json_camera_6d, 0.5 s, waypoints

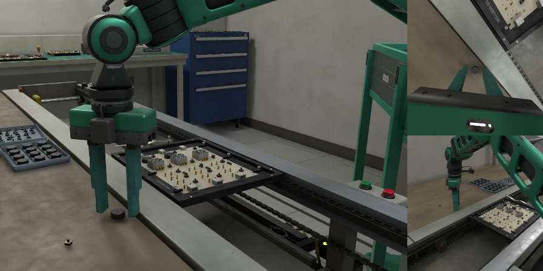R -144 118 683, -1 96 28, 97 8 -25, 46. Camera 322, 1 -96 -27
{"arm": {"position": [-0.144, 0.118, 0.683], "rotation": [0.261, -0.263, 0.929, 0.965, 0.080, -0.248], "gripper": 0.046}}

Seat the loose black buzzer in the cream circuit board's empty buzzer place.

{"arm": {"position": [-0.144, 0.119, 0.683], "rotation": [0.260, -0.264, 0.929, 0.966, 0.081, -0.247], "gripper": 0.036}}
